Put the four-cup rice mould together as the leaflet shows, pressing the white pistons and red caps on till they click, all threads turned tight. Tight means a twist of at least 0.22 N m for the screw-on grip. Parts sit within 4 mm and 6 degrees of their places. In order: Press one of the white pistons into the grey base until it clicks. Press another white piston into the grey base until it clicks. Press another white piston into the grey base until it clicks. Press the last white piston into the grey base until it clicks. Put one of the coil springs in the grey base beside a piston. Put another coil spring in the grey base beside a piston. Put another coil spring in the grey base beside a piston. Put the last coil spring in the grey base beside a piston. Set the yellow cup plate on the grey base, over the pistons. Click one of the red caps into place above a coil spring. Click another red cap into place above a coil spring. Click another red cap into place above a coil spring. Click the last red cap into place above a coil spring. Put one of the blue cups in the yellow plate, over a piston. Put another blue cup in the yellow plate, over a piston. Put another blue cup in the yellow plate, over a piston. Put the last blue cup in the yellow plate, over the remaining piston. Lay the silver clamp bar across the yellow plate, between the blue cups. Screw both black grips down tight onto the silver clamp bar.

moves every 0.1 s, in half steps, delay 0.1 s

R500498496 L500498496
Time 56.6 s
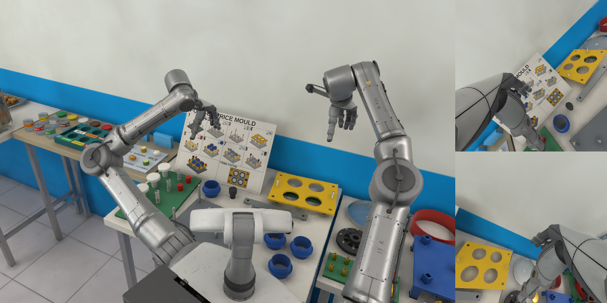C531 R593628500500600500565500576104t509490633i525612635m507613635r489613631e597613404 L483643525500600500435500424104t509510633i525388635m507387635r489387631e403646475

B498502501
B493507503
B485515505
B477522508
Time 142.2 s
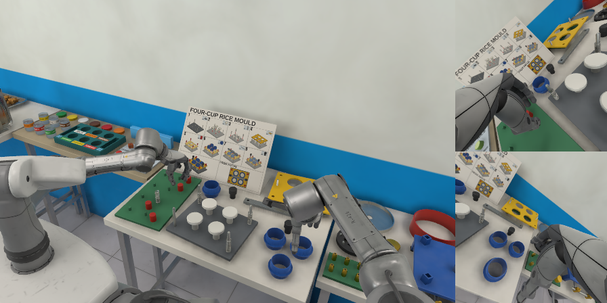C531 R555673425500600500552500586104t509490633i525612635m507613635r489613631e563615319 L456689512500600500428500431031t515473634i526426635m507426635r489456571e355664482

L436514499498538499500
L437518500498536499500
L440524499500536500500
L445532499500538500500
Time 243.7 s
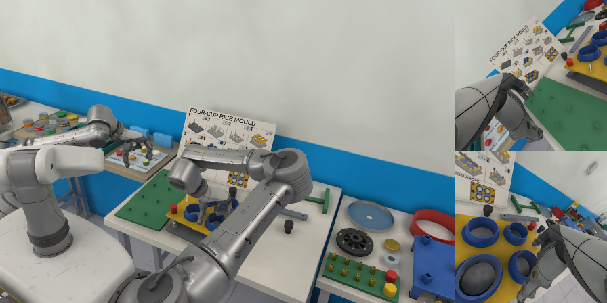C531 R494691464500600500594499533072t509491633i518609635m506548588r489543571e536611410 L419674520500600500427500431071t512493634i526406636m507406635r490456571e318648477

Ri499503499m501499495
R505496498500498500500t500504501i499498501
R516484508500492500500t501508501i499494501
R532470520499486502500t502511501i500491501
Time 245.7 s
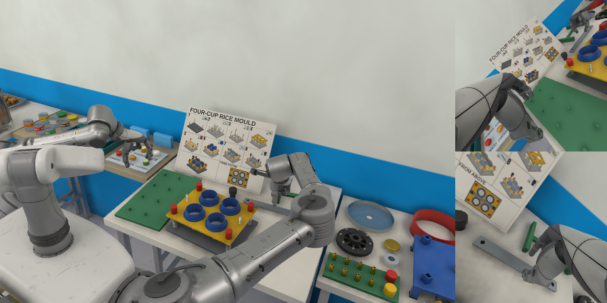C531 R552707504498600496541504591021t514525634i516576635m507547580r489543571e552636398 L419674520500600500427500431071t512493634i526406636m507406635r490456571e318648477

R499510497502498501500
R496502498500498500500
R499500497
hold
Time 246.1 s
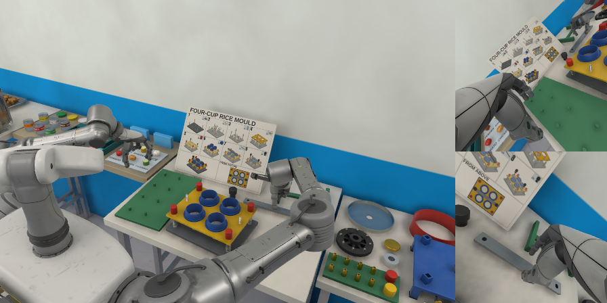C531 R552708504499600497539503592022t514524635i516577635m507547580r489543571e552637398 L419674520500600500427500431071t512493634i526406636m507406635r490456571e318648477

R500500496
R499512497
R499528497t501504500i500499500
R499532497t501507500i500496500
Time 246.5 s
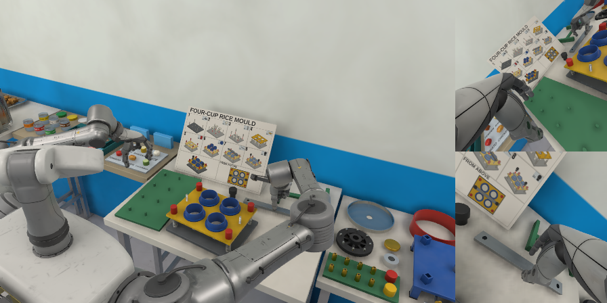C531 R551710504499600497539503592022t514524635i516577635m507547580r489543571e552637398 L419674520500600500427500431071t512493634i526406636m507406635r490456571e318648477

R501526498
R499518497t501506500i500495500
R499512497t501505500i500495500
Rt501505500i500495500
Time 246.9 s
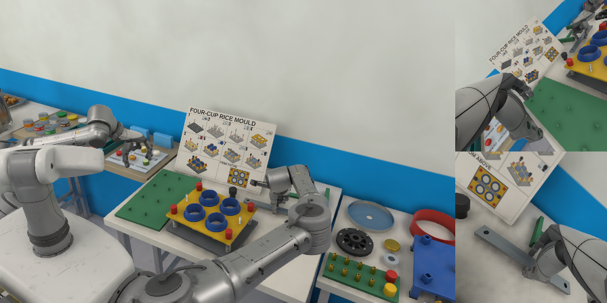C531 R551716504499600497539503592012t515532635i517572635m507547580r489543571e551641399 L419674520500600500427500431071t512493634i526406636m507406635r490456571e318648477

Rt500500499i500498500
Rt501513496i501488497m500500499r500500499
Rt503526490i504476491m500500497r500500497
R500500496t504536484i506467485m500500496
R500496496t504535485r500500497
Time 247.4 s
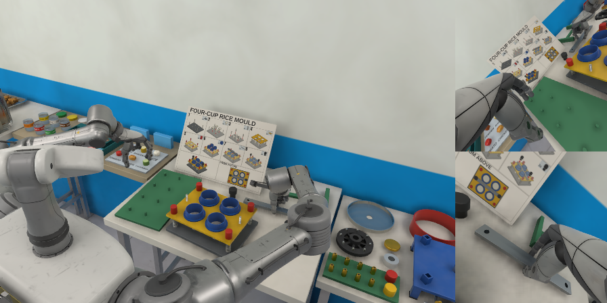C531 R552716505499600497539503592009t516534634i517570635m507547578r489543569e551641399 L419674520500600500427500431071t512493634i526406636m507406635r490456571e318648477

R500476496t504534486m500500497r500500497
R499452497t504534486m500500497r500500497
R495432497t504534485m500500497r500500497
R490422493500502500500t504534485m500500497r500501497
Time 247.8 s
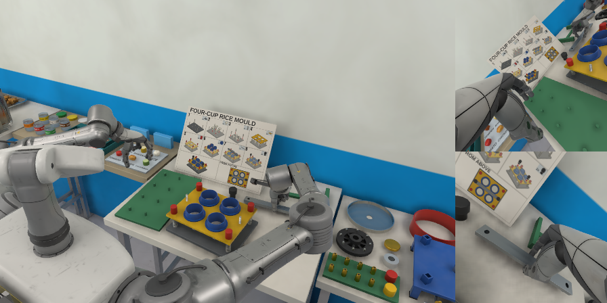C531 R551710504499600497539503592008t516534634i516570635m507547574r489543566e552637398 L419674520500600500427500431071t512493634i526406636m507406635r490456571e318648477

R469416485500504500500t503534485m500500497r500501497
R449416477500506500500t503534486m500500497r500501497
R430424470500506500500t503534486m500500497r500501498
R417436464499506502500t503534485m500501497r500501498
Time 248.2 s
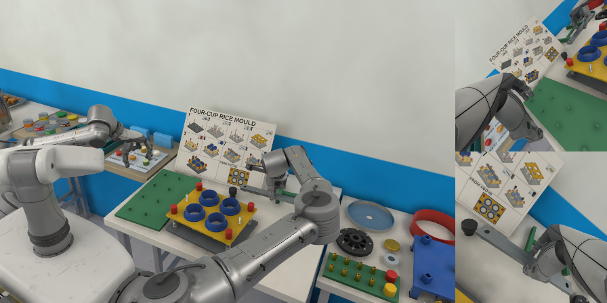C531 R544694501499600498542503591008t516534634i516570635m507547570r489544562e553624395 L419674520500600500427500431071t512493634i526406636m507406635r490456571e318648477

R410448460t503534485r500502499
R406456460499504502500t503534485m500501499
R404466459498506499500t503534485
R402474459498506499500t503534485
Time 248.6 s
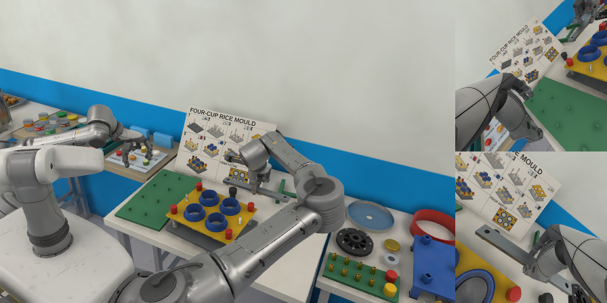C531 R527685494498600498545503589009t516534634i516570635m507548568r489546561e553617394 L419674520500600500427500431071t512493634i526406636m507406635r490456571e318648477

R400482458497506501500t503534485
R399488457499506502500t503534485
R400500458499504502500t503534485e469480531
R407512459497504501500t503534485
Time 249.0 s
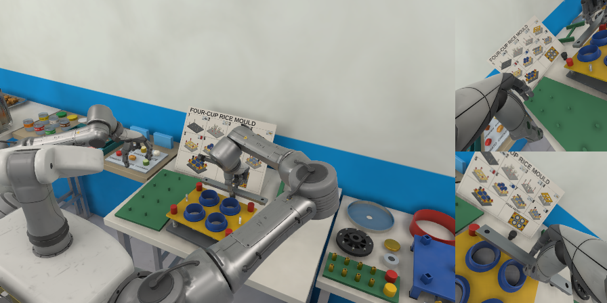C531 R506681486499600498549503587009t516534634i516570635m507548568r489547561e548610397 L419674520500600500427500431071t512493634i526406636m507406635r490456571e318648477

R431524468498504499500t503534485
R460532482t503533485
R482524491499502502500t503533485
R496510494t502533485i506467485
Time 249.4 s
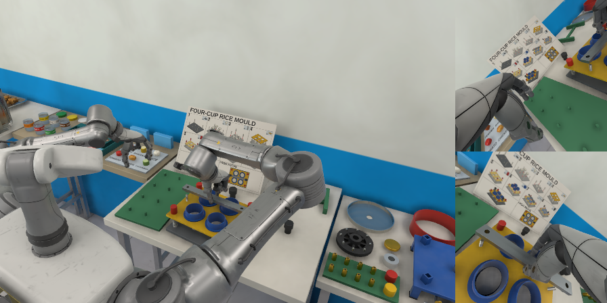C531 R491686480499600497551503586009t516534634i516570635m507548568r489547561e542610404 L419674520500600500427500431071t512493634i526406636m507406635r490456571e318648477

Rt502533486
Rt502533486
Rt503533486
Rt502533486
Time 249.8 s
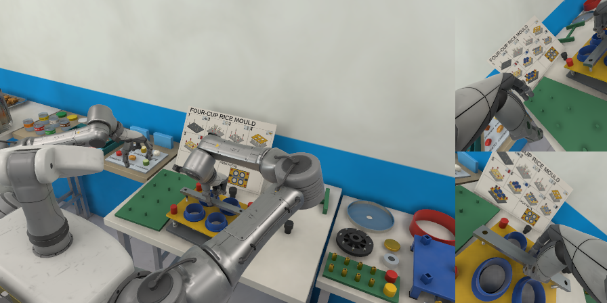C531 R491687479498600497552503586009t516534634i518570635m507548568r489547561e542610404 L419674520500600500427500431071t512493634i526406636m507406635r490456571e318648477

R501498498t502533486
R501502494502500501500t502533486
R502504492504498500500t502533486
R501506494t502533486
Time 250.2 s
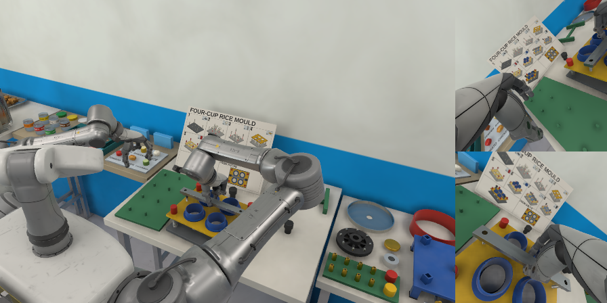C531 R491688479498600498552503586009t516534634i518570635m507548568r489547561e543611404 L419674520500600500427500431071t512493634i526406636m507406635r490456571e318648477

R500506496t503533486
R499508497t503533486
R499510497t503533486
Rt503533486
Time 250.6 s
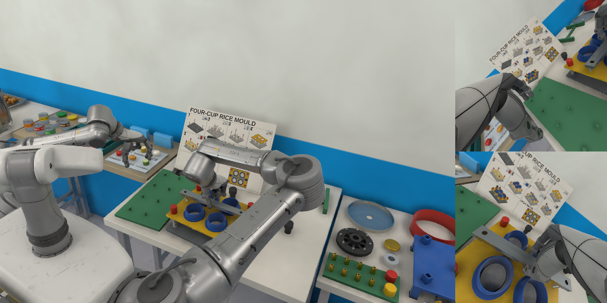C531 R491689479498600499551502586009t516534634i518570635m507548568r489547561e543612404 L419674520500600500427500431071t512493634i526406636m507406635r490456571e318648477

Rt503533486
Rt503533486
Rt503533486
Rt503533486
R502502496t503533486
R502494496t503533486
R501488498t503533486
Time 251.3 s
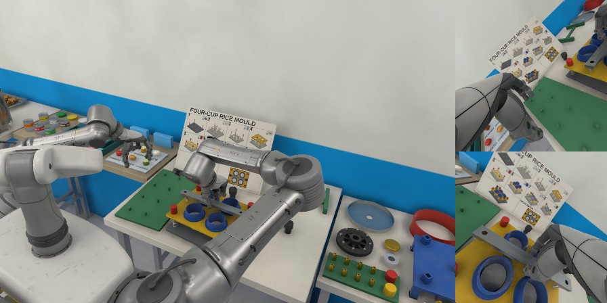C531 R491689479498600499551502586009t516534634i518570635m507548568r489547561e543612404 L419674520500600500427500431071t512493634i526406636m507406635r490456571e318648477

R499484497t503533486
R500484496t503533486
R500490496t503533486
Rt503533486
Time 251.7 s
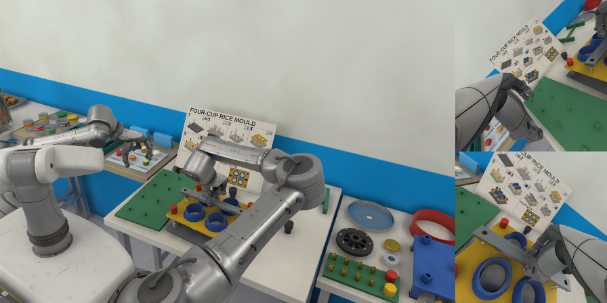C531 R491687479498600499551502586009t516534634i518570635m507548568r489547561e543610404 L419674520500600500427500431071t512493634i526406636m507406635r490456571e318648477

Rt503533486
Rt504533486
Rt504533486
Rt504533486
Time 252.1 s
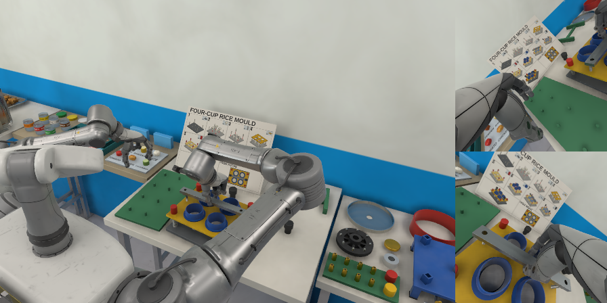C531 R491687479498600499551502586009t516534634i518570635m507548568r489547561e543610403 L419674520500600500427500431071t512493634i526406636m507406635r490456571e318648477

R502500496500504500500t504533486
R501502498500506500500t504533486
R501506498500506500500t504533486
R501506498501504498500t504533486
R502506496t504533486
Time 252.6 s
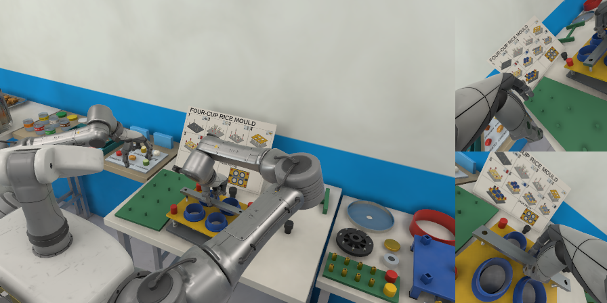C531 R491688479498600499554502584009t516534634i518570635m507548568r489547561e542611405 L419674520500600500427500431071t512493634i526406636m507406635r490456571e318648477

R502506496500502500500t504533486
R501508498t504533486
R501508498t504533486
Rt504533486
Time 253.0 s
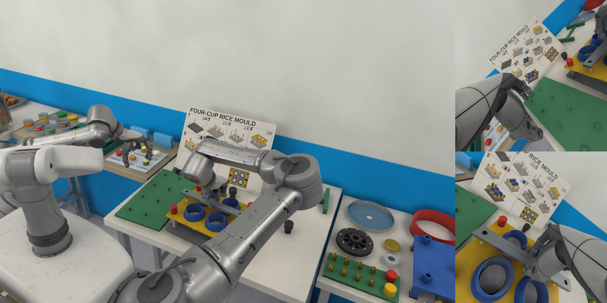C531 R491690479498600499555502583009t516534634i518570635m507548568r489547561e542612405 L419674520500600500427500431071t512493634i526406636m507406635r490456571e318648477

Rt504533486
Rt504533486
Rt504533486
R499500497t505533486
R499510497t505533486
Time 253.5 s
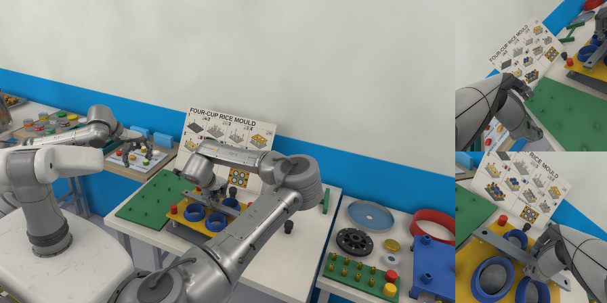C531 R491691479498600499555502583009t516534634i518570635m507548568r489547561e542612405 L419674520500600500427500431071t512493634i526406636m507406635r490456571e318648477

R500522496t504525491i503475490
R502524496t501509498i500491498
R502522496t500499500i499500500
R502512496i500501500
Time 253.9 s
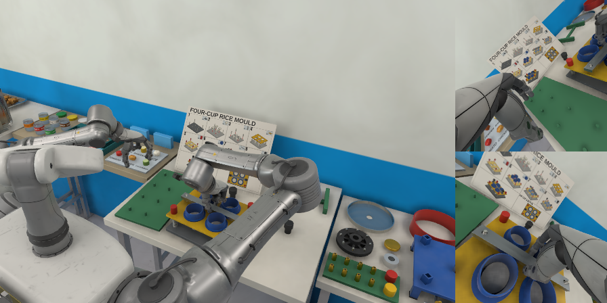C531 R491696479498600499555502583011t516533634i517571636m507548568r489547561e542615406 L419674520500600500427500431071t512493634i526406636m507406635r490456571e318648477

Ri501501500
Rt500500499
R501498498t499498500i500502500
R501480498t499493500i499506500m500499504r500499503
R499460497t499493500i499507500m500499507r500498506
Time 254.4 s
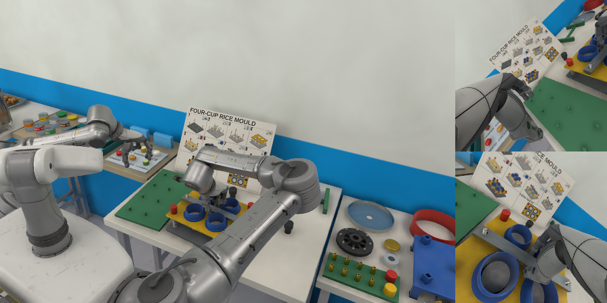C531 R491696479498600499555502583013t515531634i518572636m507548568r489547561e542616406 L419674520500600500427500431071t512493634i526406636m507406635r490456571e318648477

R500454496t499496500i498504500m499498508r500497507
R499462497i499500500m499500507r500498507
R501478498i499497500m499500505
R501492498r500500503
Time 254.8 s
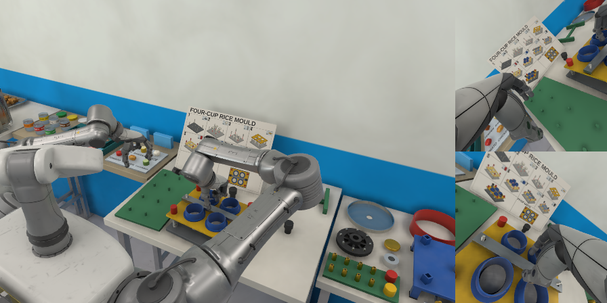C531 R491688479499600499555502583021t514525634i516578636m507546576r489543568e542611405 L419674520500600500427500431071t512493634i526406636m507406635r490456571e318648477

Rm500500502
hold
hold
Rt499497501i500505501m500501505
Rt497486502i500517502m499505523
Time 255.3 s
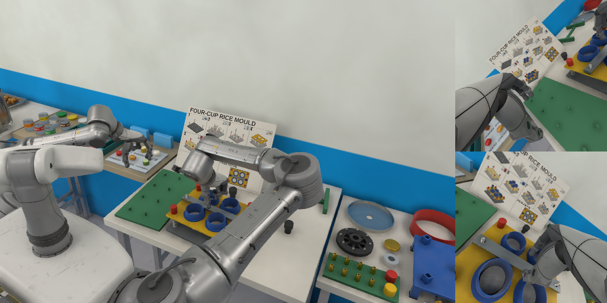C531 R491688479498600499555502583021t514525634i516577636m507546581r489543571e542611405 L419674520500600500427500431071t512493634i526406636m507406635r490456571e318648477

Rt496474501i503527501m498528546
Rt495470498i506527498m499554548
Rt497477497i506519497m499558531
Ri507510498m502537509
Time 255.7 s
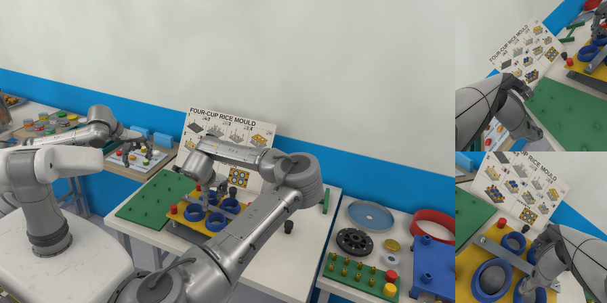C531 R491688479498600499555502583091t509494634i522608636m505594635r489543571e542611405 L419674520500600500427500431071t512493634i526406636m507406635r490456571e318648477

Rm502518500
hold
Le504496502
Le496472500
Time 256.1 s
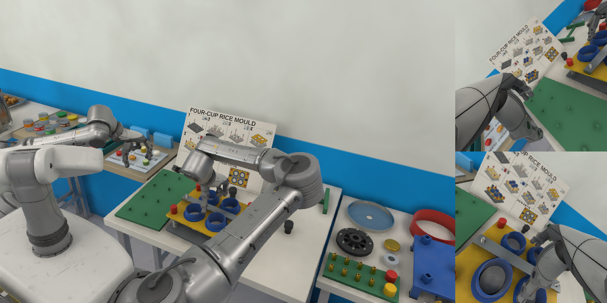C531 R491688479498600499555502583104t509490633i526612635m507612635r489543571e542611405 L419674520500600500427500431071t512493634i526406636m507406635r490456571e318648477

Le492456498
Le494452499
Le496462500
hold
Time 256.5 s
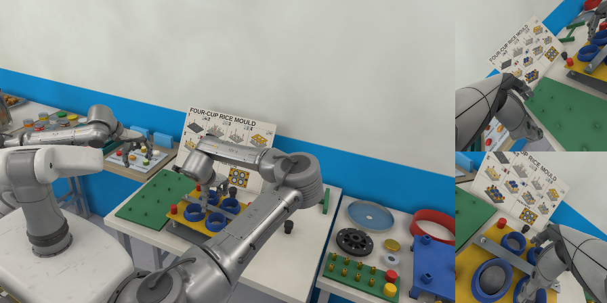C531 R491688479498600499555502583104t509490633i526612635m507612635r489543571e542611405 L419674520500600500428500431071t512493634i526406636m507406635r490456571e317640477

hold
hold
hold
R520490496t501505501i500497501m500496501 L528500498500492500500t500498500i500502500m500503500
R541482493500498500500t501508501i500494501m500493501 L556504499500486500500t501494500i500506500m500506500
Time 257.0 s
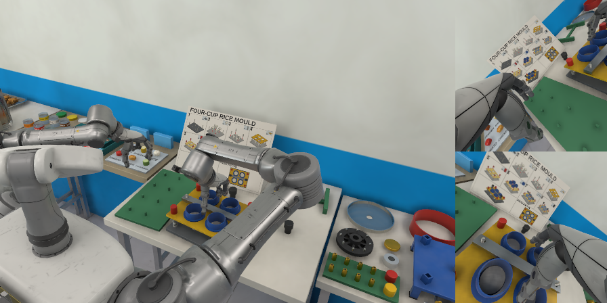C531 R491688479499600499555502583104t509490633i526612635m507612635r489543571e543610404 L419674521500600500428500431071t512493634i526406636m507406635r490456571e318639478

R571484492t502511500i500491500m500490500 L584508501502480501500t501491500i500509500m500509500
R593494492t502511500i500490500m500489500 L599510502502474501500t502490500i500511500m500511500
R602502492t502510500i500491499m500489500 L605512500500472500500t500498500i500501500m500502500
R605506491503498499500t502510500i500491500m500489500 L605514500500474500500t500492499i500503499m500504499r500500498
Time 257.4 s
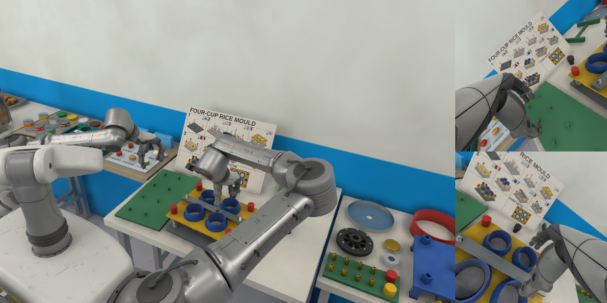C531 R504685478498600498554502584085t511501634i526602636m507602635r489543571e549610396 L435676521500600500438500421054t513484634i526415636m507415635r490456571e333646486

R603510490t502510500i500490500m500489500 L605514500502474501500t500499500i500502500m500502500r499500500
R603512490501498498500t502511500i500489500m500489500 L605516500502474501500t501497500i500504500
R602516492t502510500i500489500m500490500 L605518500502472501500t500496500i500503500m500503500e628520516
R602520492t500503500i500496500m500495500 L604520502503472499500t500499500i500501500m500501500r500500501e625512508
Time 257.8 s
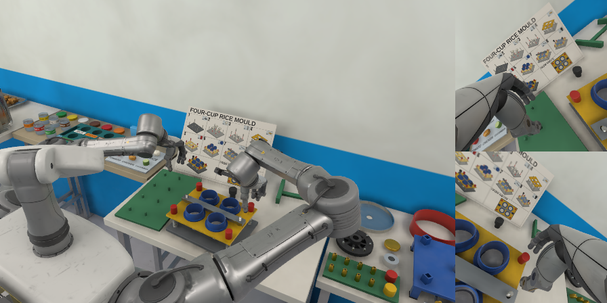C531 R529688477499600499553501585056t513515634i526588636m507586636r489543571e559614381 L460680522500600499457499410046t514480634i525419635m507418635r489456571e365653494

R600526491503498499500t500502500i500496500m500496500 L604520502503474499500
R596530491t500499500i500499500m500499500 L602524501503474499500
R589536492t500508499i499494499m500495499r500500499 L601528503501472498500
R579540494t500500501i500498500m500499500r500500501 L598530504501472498500
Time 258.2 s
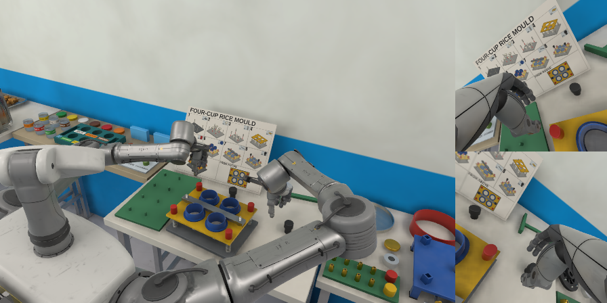C531 R551694476499600500552501585048t513518634i526583636m507581635r489543571e564620373 L482685523500600500476500403044t514479634i526419635m507419635r489456571e392656493

R549538495501500498500t500502500i500498500m500499500 L597536503502474501500
R524530496t500499500i500501500m500502500r500500501e501516503 L592542503502474501500
R505514498 L580548501501474498500
Rm500501500 L564552502504476497500
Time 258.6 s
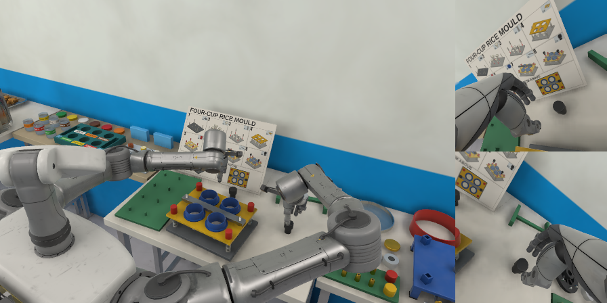C531 R560702475500600500552501585044t514521634i526581635m507580635r489543572e565623372 L501692524499600499493499400044t514479634i526419635m507419635r489456571e411657487

L537544502504484497500
L513532500501490498500e529506481
L500516500
hold
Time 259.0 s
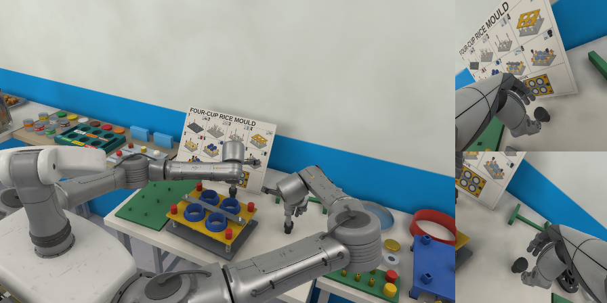C531 R561702475500600500552500585044t514521634i525581635m507581635r489543572e565623372 L511702524499600500507500400044t514479634i526419635m507419635r489456571e424658480

hold
hold
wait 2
R496498500 L496498500
R493498501 L495498502
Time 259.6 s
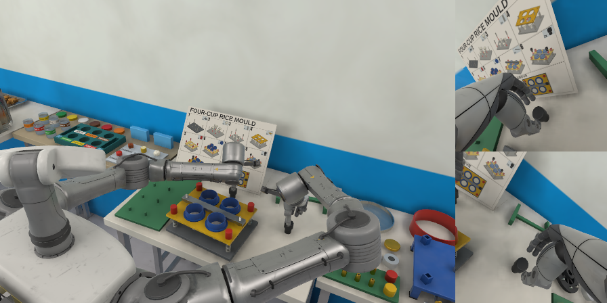C531 R560702475500600500552500585044t514521634i525581635m507581635r489543572e565623372 L510702524500600500507500400044t514479634i526419635m507419635r489456571e424659480

hold
hold
hold
R496512500 L496514498
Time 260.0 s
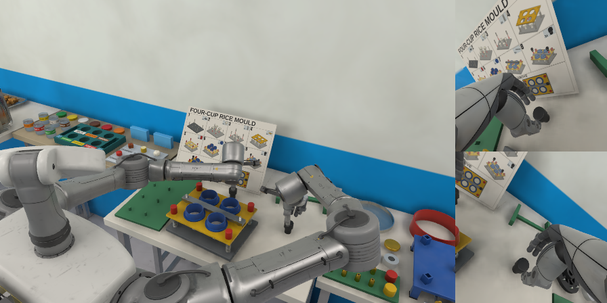C531 R560702476500600500552500585044t514521634i525581635m507581635r489543572e565623373 L510702525500600500507500400044t514479634i526419635m507419635r489456571e424659480

R495526502t500501500i500499500m500498500 L496528498t500499500i500502500m500502500
R495532502t501504500i500496500m500495500 L497532501t501496500i500505500m500505500
R498526499 L497526501
R499518497t501504500i500496500m500495500 L496518498t501496500i500505500m500505500
